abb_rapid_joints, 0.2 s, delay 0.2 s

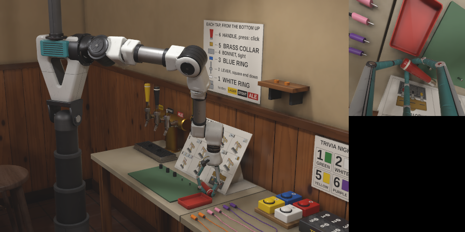R joints -29 91 -35 101 78 -24 -35, 230 -606 20, 5 7 -100, 62 78 9, 32, tips 0 -21 198, 20 11 199, -20 11 199. Torso joints 528. Base. Camera -1595 -1310 882, 87 42 -25, 43 -90 0
MoveAbsJ [-28.6,91.4,-35.2,100.7,77.7,-23.6,-34.9], vmax, fine, tool0;
g_MoveTo 31.8;
Set_thumb [0.0,-21.3,198.4];
Set_index [20.2,11.1,198.9];
Set_middle [-19.6,11.1,198.9];
Set_torso [527.7];
Set_base [0.0,0.0,0.0];

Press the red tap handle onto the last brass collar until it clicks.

MoveAbsJ [-24.7,100.3,-44.4,111.0,52.5,-20.5,-8.8], vmax, fine, tool0;
g_MoveTo 16.0;
Set_thumb [0.0,-7.3,194.4];
Set_index [-1.9,0.2,190.9];
Set_middle [2.4,1.1,190.9];
